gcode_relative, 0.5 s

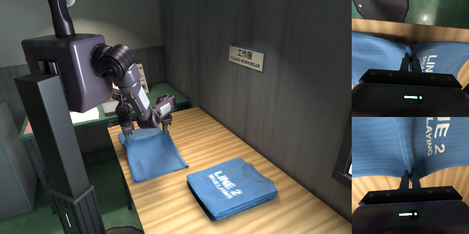R 513 -109 95, 5 7 -100, 63 77 9, 7. L 334 39 95, 6 6 -100, 63 77 8, 8. Base. Camera -601 -840 842, 78 45 -44, 47 -88 -6

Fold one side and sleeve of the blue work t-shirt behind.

T1 G91 G1 X10.8 Y12.6 Z51.8 A4.2 B-3.5 C-0.1 S0.0
T2 G91 G1 X10.1 Y12.5 Z52.1 A4.0 B-3.6 C-0.1 S0.1
